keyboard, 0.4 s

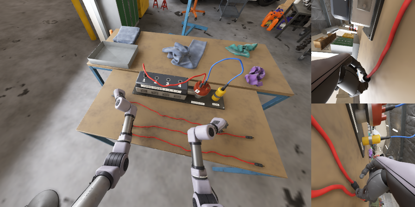R 422 666 208, 68 71 -20, 42 -16 89, 16, tips 16 25 125, 22 68 125, 5 43 74, -11 40 66, -27 38 59. L -303 679 465, -67 71 23, -16 16 -97, 2, tips 13 -35 123, 22 -59 124, 5 -45 62, -12 -42 56, -28 -41 51. Base. Head 0 59. Camera 697, 0 86 51, 100 0 0

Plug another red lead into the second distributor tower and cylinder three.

R> r20 x1 thumb -1 0 0 L> x2 thumb 1 1 0 ring 0 -1 0
